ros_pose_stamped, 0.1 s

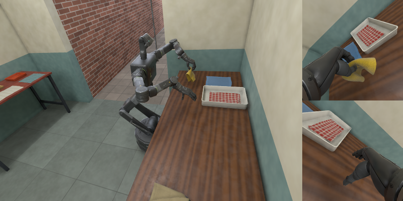R 476 -229 141, 14 6 -99, 99 0 14, 93, tips 15 -7 124, 21 101 126, 4 101 125, -12 102 121, -28 101 104. L 447 183 208, 9 -4 -100, -99 8 -9, 6, tips 16 -39 124, 21 -60 125, 4 -59 125, -12 -54 122, -27 -56 109. Base. Camera 636 -1389 986, -33 75 -58, 94 31 -13
right_pose: {position: {x: 0.4762, y: -0.2290, z: 0.1408}, orientation: {x: 0.703, y: 0.707, z: 0.068, w: 0.029}}
right_gripper: {position: 0.0931}
right_thumb: {thumb_x: 0.0149, thumb_y: -0.0072, thumb_z: 0.1245}
right_index: {index_x: 0.0213, index_y: 0.1005, index_z: 0.1259}
right_middle: {middle_x: 0.0037, middle_y: 0.1014, middle_z: 0.1253}
right_ring: {ring_x: -0.0125, ring_y: 0.1016, ring_z: 0.1215}
right_little: {little_x: -0.0283, little_y: 0.1009, little_z: 0.1042}
left_pose: {position: {x: 0.4471, y: 0.1830, z: 0.2082}, orientation: {x: -0.678, y: 0.733, z: -0.045, w: 0.017}}
left_gripper: {position: 0.0058}
left_thumb: {thumb_x: 0.0158, thumb_y: -0.0386, thumb_z: 0.1238}
left_index: {index_x: 0.0211, index_y: -0.0599, index_z: 0.1253}
left_middle: {middle_x: 0.0042, middle_y: -0.0588, middle_z: 0.1252}
left_ring: {ring_x: -0.0124, ring_y: -0.0536, ring_z: 0.1216}
left_little: {little_x: -0.0270, little_y: -0.0557, little_z: 0.1094}
base: {forward: 0.0000, left: 0.0000, turn_left: 0.000}

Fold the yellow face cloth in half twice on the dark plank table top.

right_pose: {position: {x: 0.4759, y: -0.2288, z: 0.1408}, orientation: {x: 0.703, y: 0.707, z: 0.068, w: 0.029}}
right_gripper: {position: 0.0930}
right_thumb: {thumb_x: 0.0150, thumb_y: -0.0073, thumb_z: 0.1250}
right_index: {index_x: 0.0214, index_y: 0.1012, index_z: 0.1260}
right_middle: {middle_x: 0.0037, middle_y: 0.1016, middle_z: 0.1253}
right_ring: {ring_x: -0.0124, ring_y: 0.1014, ring_z: 0.1214}
right_little: {little_x: -0.0282, little_y: 0.1009, little_z: 0.1042}
left_pose: {position: {x: 0.4468, y: 0.1830, z: 0.2083}, orientation: {x: -0.678, y: 0.733, z: -0.045, w: 0.017}}
left_gripper: {position: 0.0000}
left_thumb: {thumb_x: 0.0171, thumb_y: -0.0543, thumb_z: 0.1177}
left_index: {index_x: 0.0209, index_y: -0.0516, index_z: 0.1222}
left_middle: {middle_x: 0.0047, middle_y: -0.0539, middle_z: 0.1231}
left_ring: {ring_x: -0.0124, ring_y: -0.0536, ring_z: 0.1215}
left_little: {little_x: -0.0271, little_y: -0.0557, little_z: 0.1095}
base: {forward: -0.0559, left: 0.0009, turn_left: -0.002}
